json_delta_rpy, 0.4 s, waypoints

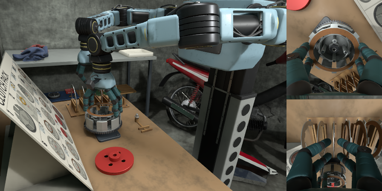R 474 -254 118, 0 0 -100, -100 0 0, 12, tips 19 -14 131, 19 14 131, -19 14 131, -19 -14 131. L 484 -53 81, -1 0 -100, 70 -71 -1, 99, tips 19 57 133, 19 -58 132, -19 -58 133, -19 57 133. Base. Camera 689 562 391, -47 -80 -37, -87 49 6

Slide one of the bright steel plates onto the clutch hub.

{"right": {"position": {"x": 0.3, "y": -0.2, "z": -12.3}, "rotation": {"roll": 0.1, "pitch": -0.2, "yaw": 0.0}, "grip": 0.00, "thumb": {"thumb_x": 0.0, "thumb_y": 7.7, "thumb_z": 0.0}, "index": {"index_x": 0.0, "index_y": -9.8, "index_z": 0.1}, "middle": {"middle_x": 0.0, "middle_y": -8.6, "middle_z": 0.0}, "ring": {"ring_x": 0.0, "ring_y": 8.6, "ring_z": 0.0}}, "left": {"position": {"x": -0.1, "y": 0.0, "z": -5.2}, "rotation": {"roll": 0.1, "pitch": 0.0, "yaw": -0.1}, "grip": 0.75, "thumb": {"thumb_x": -0.7, "thumb_y": -11.8, "thumb_z": 2.4}, "index": {"index_x": 2.0, "index_y": 20.1, "index_z": 3.0}, "middle": {"middle_x": 2.0, "middle_y": 19.0, "middle_z": 3.0}, "ring": {"ring_x": 2.0, "ring_y": -18.0, "ring_z": 3.0}}, "base": {"forward": 0.1, "left": -0.1, "turn_left": 0.0}}
